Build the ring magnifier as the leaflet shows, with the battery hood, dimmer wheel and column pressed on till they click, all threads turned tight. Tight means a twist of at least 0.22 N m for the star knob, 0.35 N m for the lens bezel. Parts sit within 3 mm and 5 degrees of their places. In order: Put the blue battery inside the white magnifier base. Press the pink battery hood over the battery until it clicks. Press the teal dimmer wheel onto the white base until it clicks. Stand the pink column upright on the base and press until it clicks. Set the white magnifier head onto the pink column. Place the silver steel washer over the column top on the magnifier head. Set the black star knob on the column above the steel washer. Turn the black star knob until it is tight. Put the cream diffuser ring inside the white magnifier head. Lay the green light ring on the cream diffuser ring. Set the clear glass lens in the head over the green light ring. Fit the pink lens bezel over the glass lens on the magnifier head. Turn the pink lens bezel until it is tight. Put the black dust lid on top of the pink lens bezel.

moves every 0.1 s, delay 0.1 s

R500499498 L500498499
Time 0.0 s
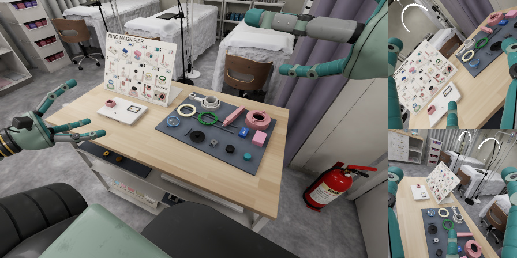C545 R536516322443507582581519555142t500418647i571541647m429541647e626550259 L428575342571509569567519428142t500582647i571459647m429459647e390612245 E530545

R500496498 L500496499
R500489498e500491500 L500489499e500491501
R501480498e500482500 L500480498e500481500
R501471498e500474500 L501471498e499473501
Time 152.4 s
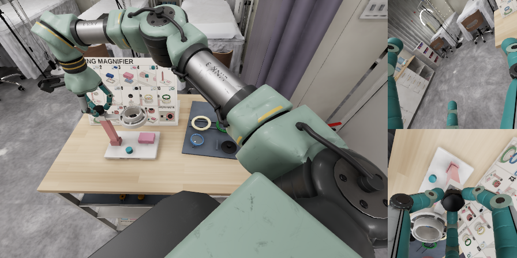C548 R420599362499600500502500600030t500477646i520512646m480512646e489534344 L372573201459509591590519538142t500582647i571459647m429459647e450610132 E460549

R501500500500547500500t500524487i470483480m530483480
R501500500499566500500t500525487i470483480
R501500500499572500500m530483480
R501499500499574500500
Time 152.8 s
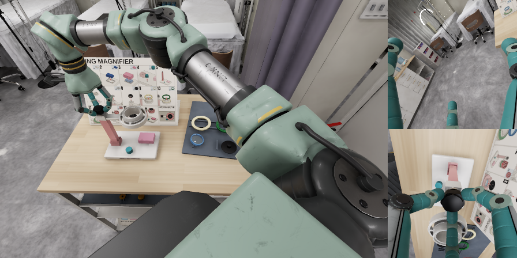C548 R420599362499600500568501573029t500478645i519512646m480511646e489535344 L372573201459509591590519538142t500582647i571459647m429459647e450610132 E460549

R501499500500574500500i471482480
R502499500500574500500
R502500500500574500500
R502500500499574500500
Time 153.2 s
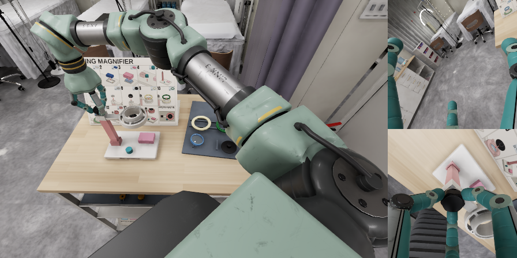C548 R420599362499600500600501507029t500478645i519512646m480511646e489536344 L372573201459509591590519538142t500582647i571459647m429459647e450610132 E460549

R502499500499574500500
R502499500499574501500
R502500500500574500500
R503500500500573500500e500510502
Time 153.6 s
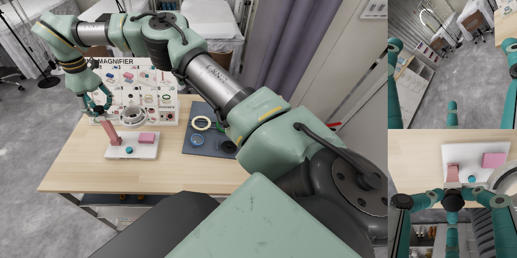C548 R420599362499600500570501429029t500478645i519512645m480511646e489537345 L372573201459509591590519538142t500582647i571459647m429459647e450610132 E460549

R503500500499573500500
R502500500499574500500
R502500499499574500500
R502500499500574500500
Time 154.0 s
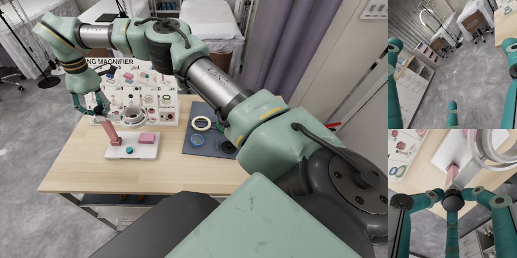C548 R420599362499600500493500400029t500478645i519512645m480511646e489540345 L372573201459509591590519538142t500582647i571459647m429459647e450611132 E460549

R502500499500574500500
R502500499499574500500
R502500499499574500500
R502500499499574500500
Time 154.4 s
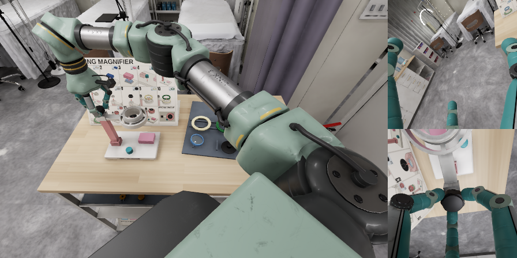C548 R420599362499600500420499440029t500478645i519512645m480511646e490542346 L372573201459509591590519538142t500582647i571459647m429459647e450611132 E460549

R502500499499574500500
R502500499499574500500
R501500499500570500500
R501500499500550500500
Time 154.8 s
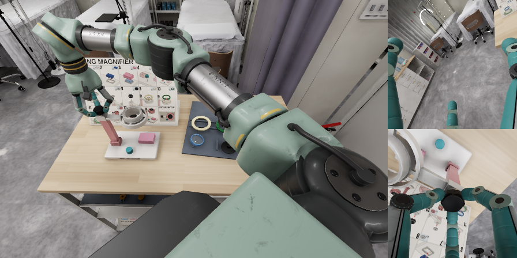C548 R420599362499600500405499530029t500478645i519512645m480511646e490544346 L372573201459509591590519538142t500582647i571459647m429459647e450611132 E460549

hold
hold
hold
hold
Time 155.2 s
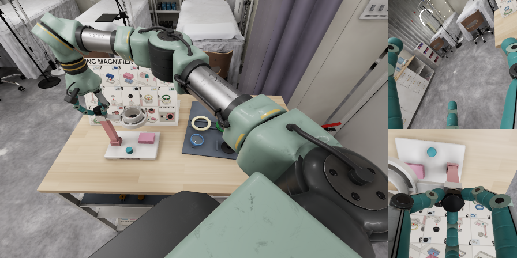C548 R420599362499600500410499543030t500478646i520512646m479512646e489545346 L372573201459509591590519538142t500582647i571459647m429459647e450611132 E460549

hold
Rt500513495i484490492m517491492
Rt500501500i499500500m501500500
Rt500499500i501501500m499501500
R502500499t500498500i502501500m498501500
Rt500497500i503501500m498501500
hold
Rm499501500
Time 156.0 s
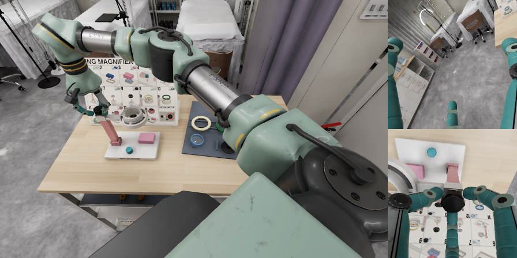C548 R420600362499600500410499543038t500474646i523514646m476514646e490545346 L372573201459509591590519538142t500582647i571459647m429459647e450610132 E460549

Rt500498500m499501500
Rt500498500i501500500m499501500
Rt500497500i502501500m498501500
R501498500500487500500
R501499500500464500500
R502499500500442499500
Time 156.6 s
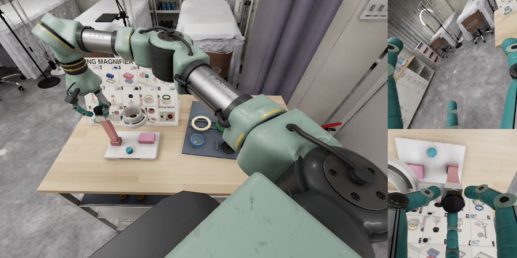C548 R420599362499600500405499530042t500471646i525515646m475515646e489544346 L372573201459509591590519538142t500582647i571459647m429459647e450610132 E460549

R502499500500430499500
R502499500500426500500
R502498500500425500500
R502499500500425500500
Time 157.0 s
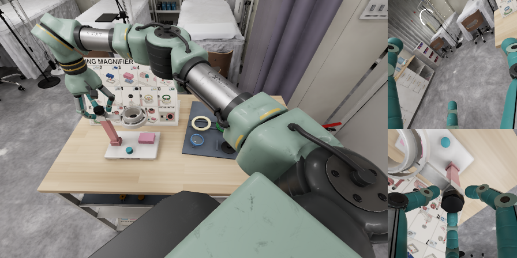C548 R420600362500600500414500450043t500471646i525515646m474515646e489542345 L372573201459509591590519538142t500582647i571459647m429459647e450610132 E460549

R502499501500425500500
R501499501500425500500
R501498501500424501500
R501499500500424500500
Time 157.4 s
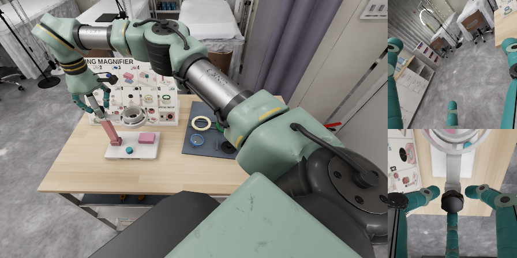C548 R420600362500600500473500404043t500471646i525515646m474515646e489539345 L372573201459509591590519538142t500582647i571459647m429459647e450610132 E460549

R502499500500424500500
R502498499500425500500
R501498499500425500500
R501498499500425500500
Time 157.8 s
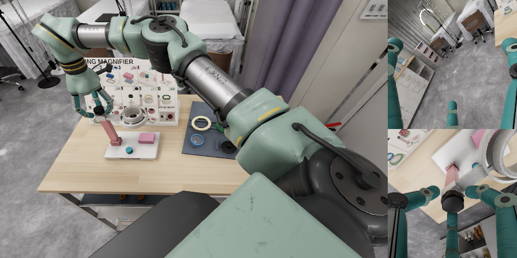C548 R420600362500600500557500418043t500471646i525515646m474515646e489537344 L372573201459509591590519538142t500582647i571459647m429459647e450610132 E460549

R501499500500424500500e497502498
R501499499499424500500
R501499499499424500500
R502499499500425500500
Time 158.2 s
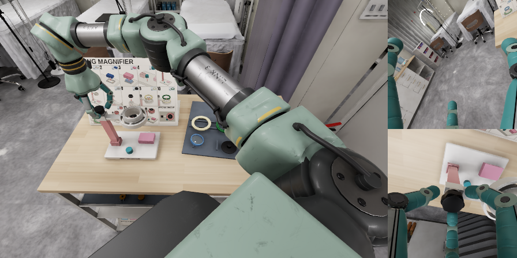C548 R420600362501600500600499502043t500471646i525515646m474515646e488537344 L372573201459509591590519538142t500582647i571459647m429459647e450610132 E460549

R502498499500425501500
R502499499500425501500
R502498499500425500500
R502499499500425500500
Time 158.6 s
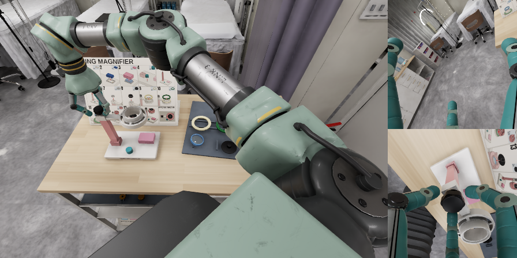C548 R420599362500600500570500571043t500471646i525515646m474515646e488535344 L372573201459509591590519538142t500582647i571459647m429459647e450610132 E460549

R502499499500424500500
R502499499500424500500
R502499499500424500500
R502498500500438500500t500507500i494496500m507496500
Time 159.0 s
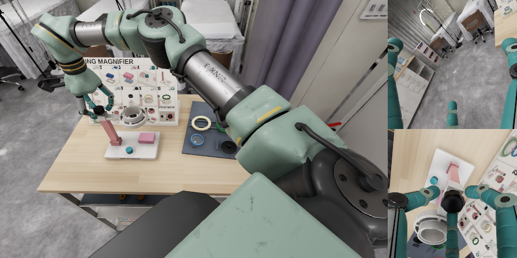C548 R420600362500600500479500598043t500471646i525515646m474515646e488534344 L372573201459509591590519538142t500582647i571459647m429459647e450610132 E460549

R502498500500461500500t500502499i498498499m503499499
Rt500510497i487492495m513492495
Rt500504500i497498500m499501500
Rt500498501i501501501m499501501
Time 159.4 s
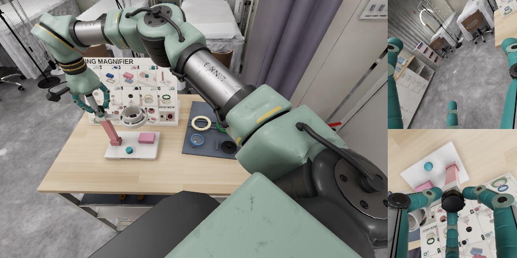C548 R420599362500600500448500585032t500476645i521512645m479512645e488534343 L372573201459509591590519538142t500582647i571459647m429459647e450610132 E460549

Rt500507497i489494495m512494495
Rt500517491i477487486m526486485
Rm524486487
R502499499500512500500t500515494i479489489m521488489
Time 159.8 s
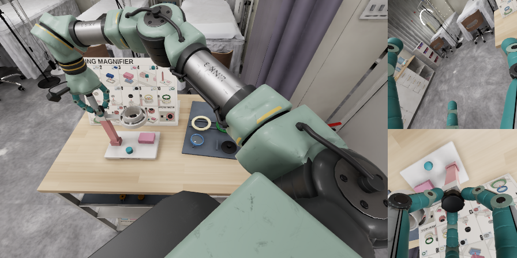C548 R420600362500600500448500585030t500477645i520511645m480512645e488534343 L372573201459509591590519538142t500582647i571459647m429459647e450610132 E460549

R501498499500534500500t500515494m521488489
R501498499500555500500t500516493i478488488m522487488
R501499499500567501500m522487487
R501499500500570501500t500517492i478487487m523486486
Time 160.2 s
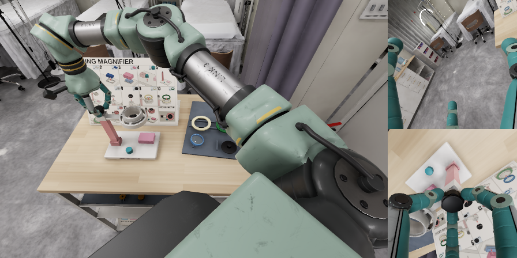C548 R420600362500600500496500600030t500478645i519511645m480511645e488534343 L372573201459509591590519538142t500582647i571459647m429459647e450610132 E460549

R501499500500571501500t500519491i475486485m526485484
R501499500500571500500t500521489i472484482m529484481
R501499500500571500500
R502499500500571500500
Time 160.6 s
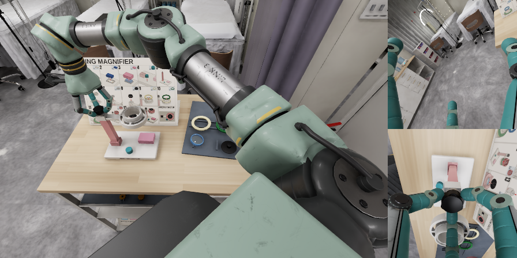C548 R420600362500600500563500578029t500478645i519511645m480511645e488535343 L372573201459509591590519538142t500582647i571459647m429459647e450610132 E460549

R502499500500571500500
R502499500500572500500e499508501
R502498500500572500500
R502498500500572500500
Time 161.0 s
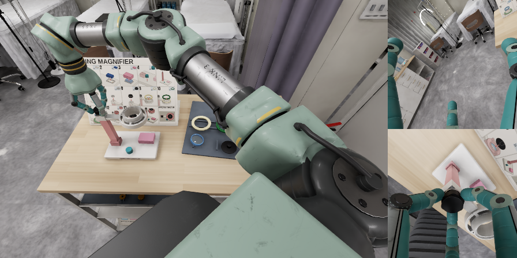C548 R420600362500600500600500506029t500478645i519511645m480511645e488537344 L372573201459509591590519538142t500582647i571459647m429459647e450610132 E460549

R502499500501571500500
R502499500501571500500
R502499500500571500500
R502499500500571500500
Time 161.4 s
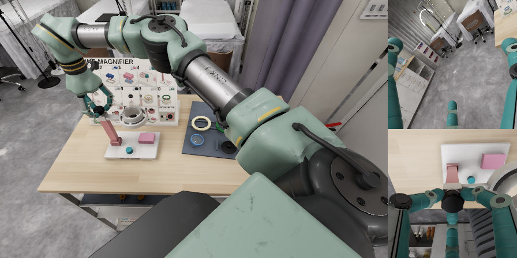C548 R420600362500600500565500424029t500478645i519511645m480511645e489538345 L372573201459509591590519538142t500582647i571459647m429459647e450611132 E460549

R502499500500571500500
R502499500500571500500
R502499499500572500500
R502499499500572500500
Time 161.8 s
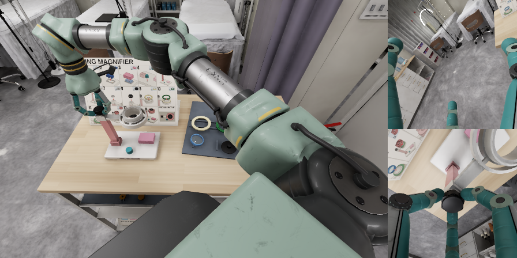C548 R420600362500600500498500400029t500478645i519511645m480512645e489540345 L372573201459509591590519538142t500582647i571459647m429459647e450611132 E460549

R502499499500572500500
R502499499500571500500
R502499499500571500500
R502499499500571500500e498511500
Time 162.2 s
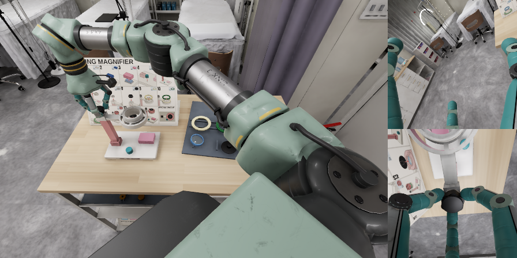C548 R420600362500600500425500434029t500478645i519511645m480511645e489541345 L372573201459509591590519538142t500582647i571459647m429459647e450611132 E460549

R502499499500571500500
R502499499500571500500
R502499499500571500500
R502499499500559500500
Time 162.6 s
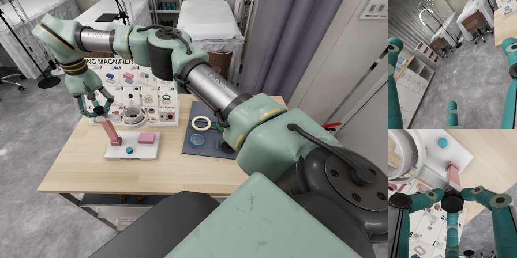C548 R420600362500600500402500521029t500478645i519511645m480512645e489545346 L372573201459510591590519538142t500582647i571459647m429459647e450611132 E460549

R501499499500537500500
R502499499500517500500
hold
hold
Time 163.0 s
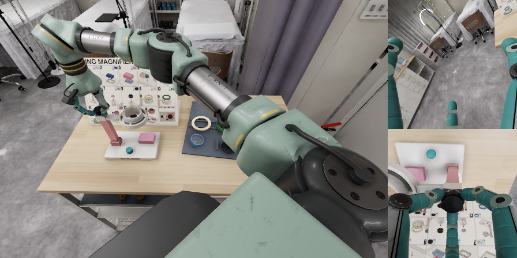C548 R420600362500600500414500551029t500478645i519511645m480511645e489546346 L372573201459509591590519538142t500582647i571459647m429459647e450611132 E460549

hold
Rt500516493i478488488m522487487 Lt500496500i496502500m504502500
Rt500506498i492496497m508495497 Lt500488500i489506500m511506500
Rt500499500i501500500m499500500 Lt500488500i490506500m510506500
Rt500498500i502501500m499501500 Lt500490500i491506500m509506500
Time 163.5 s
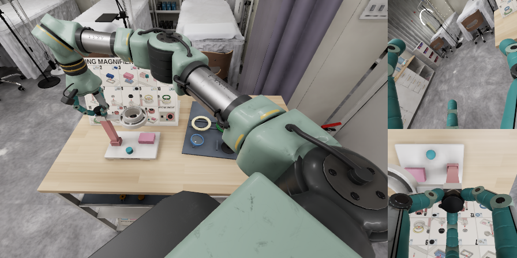C548 R420600362500600500414500551031t500477645i520512645m479512646e489546346 L372573201459509591590519538127t500572647i562464647m438464647e450611132 E460549

Rt500498500m499501500 Lt500494500i491506500m509506500
Lt500495500i490506500m510506500
Lt500495500i490505500m510505500
Lt500494500i490505500m510505500
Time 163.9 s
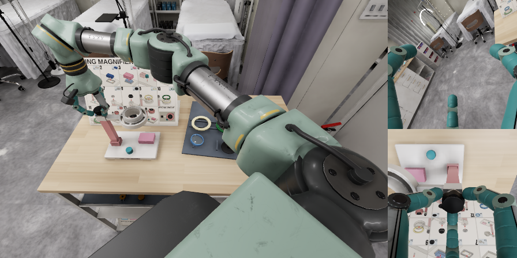C548 R420600362500600500414500552035t500475645i522513645m477513646e489546346 L372573201459509591590519538105t500564647i551471647m449471647e450611132 E460549

Lt500493500i490505500m510505500
Lt500492500i490506500m510506500
Lt500491500i490506500m510506500
Rm500500499 Lt500491500i490506500m510506500
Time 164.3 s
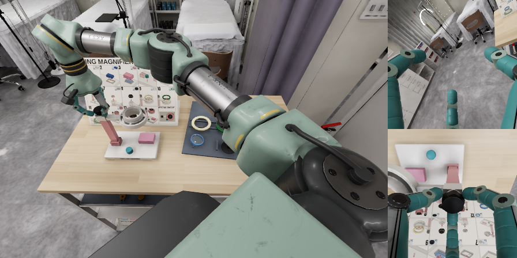C548 R420600362500600500414500551035t500475645i522513645m477513646e489546346 L372573201459509591590519538081t500555647i539477647m461477647e450611132 E460549

Lt500491500i489506500m511506500
Lt500490500i489506500m511506500
Lt500488500i489507500m511507500
Lt500488500i489507500m511507500
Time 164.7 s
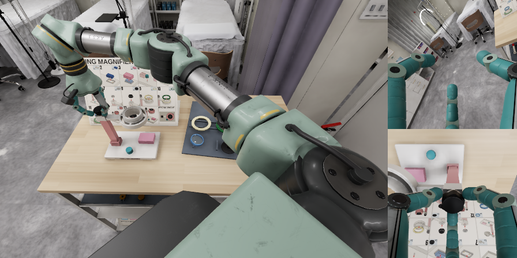C548 R420600362500600500414500551035t500475645i522513645m477513645e489546346 L372573201459509591590519538057t500544647i528483647m472483647e450611132 E460549

Lt500487500i489507500m511507500
Lt500487499i488507499m512507499
Lt500487499i494503499m506503499
Lt500487500i495503500m505503500
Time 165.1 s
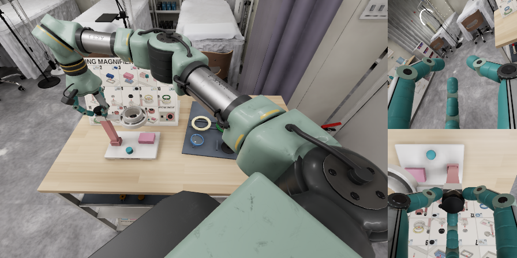C548 R420600362500600500414500551035t500475645i522513645m477513645e489546346 L372573201459509591590519538026t500528647i515491647m485491647e450611132 E460549

Lt500488500m502501500
Lt500498499i494503498m506503498
Lt500491495i485509491m515509491
Lt500497499i497502498m503502498
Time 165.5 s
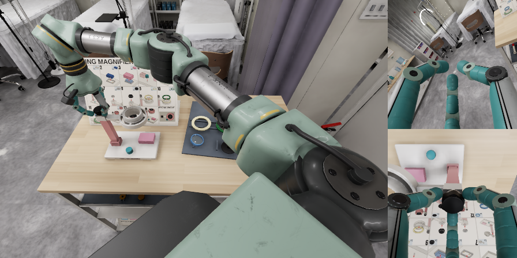C548 R420600362500600500414500551035t500475645i522513645m477513645e489546346 L372573201459509591590519538012t500517646i510494646m489494646e450611132 E460549

Lt500491497i493504496m507504496
Lt500488495i486506491m513506491
R501498500500496500500 L501500501t500487493i484508489m516508489
R502498500500477500500 L499505505501500499500t500505504i506495504m494495504
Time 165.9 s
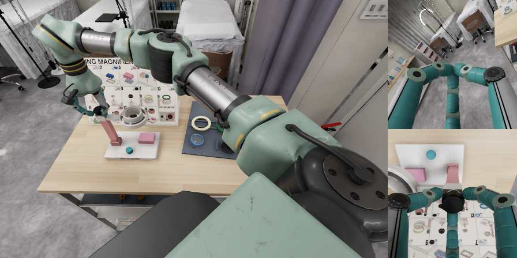C548 R420600362500600500414500551035t500475645i522513645m477513645e489546346 L372573201459510591590519538000t500509643i505498643m494498642e450611132 E460549

R502498500500455500500 L497513511501501498500t500505504
R503499500500438500500m500500501 L493524521502502496500t500505503i507495504m493495504
R503499500500432500500t500498500i502501500m499500501 L491533531503502494500
R502499500500430500500 L491539541504503493500i501499500m499499500
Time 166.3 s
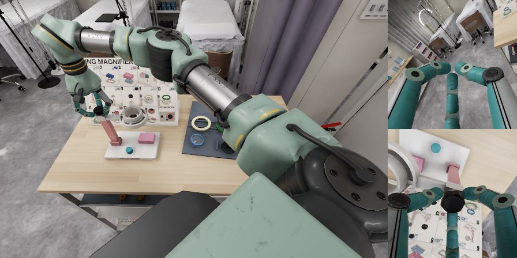C548 R420600362500600500400500503035t500475645i522513645m477513645e489544346 L370579206461509592591516537011t500514647i511493647m488493646e449614135 E460549

R502499500500429500500 L493542551503505492500
R502498501500429500500t500498501i502501501m499501501 L499549573503508492500
R502499501499429500500t500498501 L505553592503511492500
R501499501499429500500t500498501i502501501 L512547594502511494500e475530546
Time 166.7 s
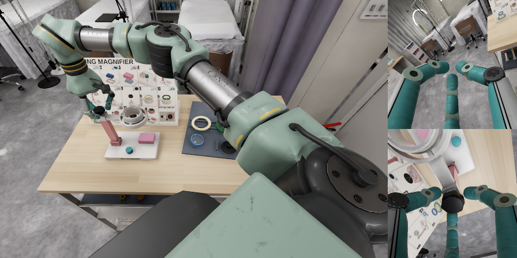C548 R421600362500600501430501429039t500473646i524514646m476514646e489541346 L368594225468508594595505532012t500514647i512493646m488493646e443622145 E460549

R501499501500429500500m499501500 L516535582501511496500e477524542
R501498500500429501500 L518524570500510498500e480519537
R502497499500429500500t500499500 L520518564500510499500e481515535
R502498499500429500500 L524513562500510500500e483513536
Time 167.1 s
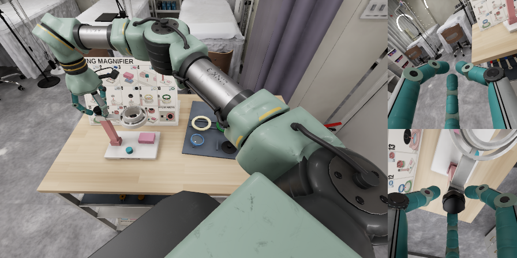C548 R420600362500600500515500401042t500471646i525515646m475515646e489539345 L374607256482508598598500518012t500514647i512493646m488493646e437629159 E460549

R501498500500429500500 L529511565499510502500e483513539
R500499500500429500500 L541509580499514504500e482514550
R500499500500429500500 L553507594499517506500e480515563
R501499499500429500500 L557502590499517507500e483513564
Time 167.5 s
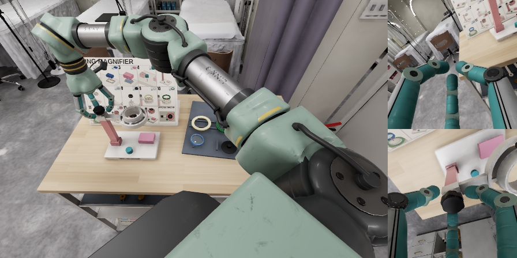C548 R420600362500600500577500436043t500471646i525515646m475515646e488537344 L384611277494508600600503506012t500514647i512493646m488493646e432634175 E460549

R501499499500429500500 L554499575499515508500
R501499498500429500500 L549496559500513508500
R501498497500428500500 L548495551500512508500e493503543
R501498497499428500500 L549493547500512509500e496502543
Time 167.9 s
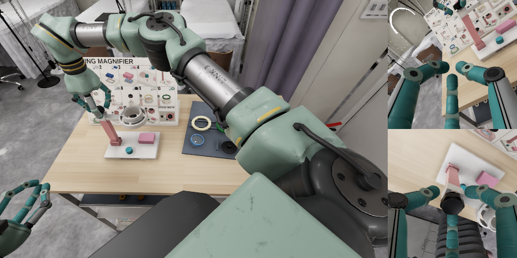C548 R420600362500600500599500513043t500471646i525515646m475515646e488536343 L402611303511508599599511489012t500514647i512493646m488493646e428637191 E460549

R502498498499429500500 L554492548500512510500e497501545
R502499499499429500500 L571490555501516515500e499499553
R502499499500429501500 L588489560502519519500
R502499498500429501500 L584489551502518519500e493492553
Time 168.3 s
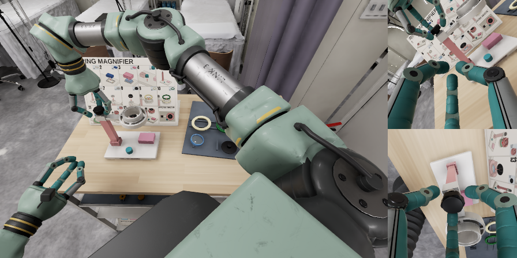C548 R420600361500600500548500588043t500471646i525515646m475515646e488535343 L427609323527510596592528471012t500514647i512493646m488493646e429637208 E460549

R503499498500429500500 L566491535502514515500e483489537
R503498498500429500500 L543494520501509511500e479488522
R502498497500433500500t500503500i497498500m503498500 L528497510501506507500e484491514
R501498498500452500500t500511500i491494500m509494500 L516498505
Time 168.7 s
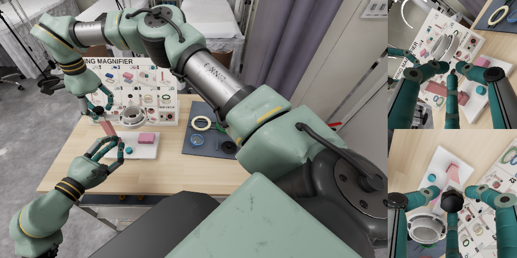C548 R420600361500600500469500595042t500471646i525515646m475515646e488534343 L445607333538514592582542460012t500514647i512493646m488493646e424634217 E460549

R501499498500474500500t500506498i492495497m508495497
Rt500501500i499499500m502499500 L503498500
Rt500506498i492495497m510495496
Rt500517493i480488489m522489489
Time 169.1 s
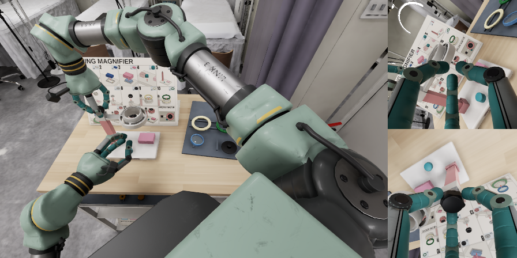C548 R420600361500600500448500586033t500476646i521512646m478512646e488533343 L447607333539514591581543459012t500514647i512493646m488493646e423633218 E460549

Rt500526487i470482480m532483480
Ri469482479m532483479
R501498499500504500500
R501498499500523500500 L501499503
R500498499500545500500 L502499508
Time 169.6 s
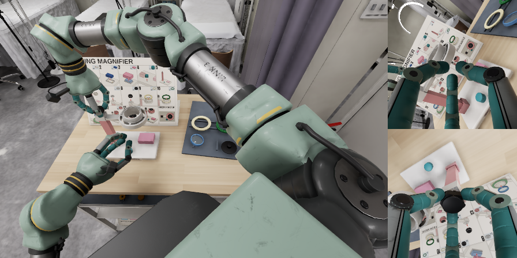C548 R420600361500600500454500589029t500478646i519511646m480511646e488534343 L447607333539514591581543459012t500514647i512493646m488493646e423633218 E460549

R500498499501562500500 L503499512
R500498500501569500500 L503499514e495494514
R500498500501571500500 L503499514e492493513
R501498500500571501500 L503499514e491492513
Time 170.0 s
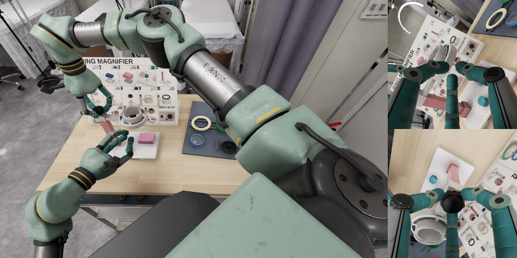C548 R420600361501600500527500596029t500478646i519511645m480511646e488534342 L448607338539514591581543459012t500514647i512493646m488493646e422632222 E460549

R501498500500571501500 L502500513
R501498501500571500500 L502500511
R501498501500572500500 L502499509
R501498501501572500500 L502499507
